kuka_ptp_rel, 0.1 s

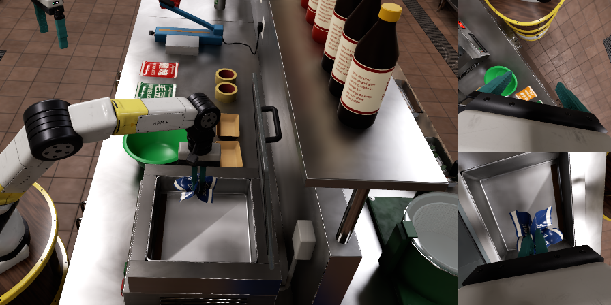R joints 55 25 38 81 -24 76 -61, 542 -464 277, 0 0 -100, -71 70 0, 7. L joints -12 7 -1 74 -9 101 6, 500 153 497, 0 0 -100, 4 100 0, 110. Camera -106 -1097 1224, 57 47 -67, 69 -72 8

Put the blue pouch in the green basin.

R: PTP_REL {A1 -2.14, A2 -0.06, A3 0.03, A4 0.65, A5 -0.12, A6 -0.20, A7 2.42}
R: GRIP(5.7)
L: PTP_REL {A1 0.28, A2 0.92, A3 0.23, A4 0.25, A5 -0.52, A6 -1.25, A7 -3.47}
L: GRIP(106.0)
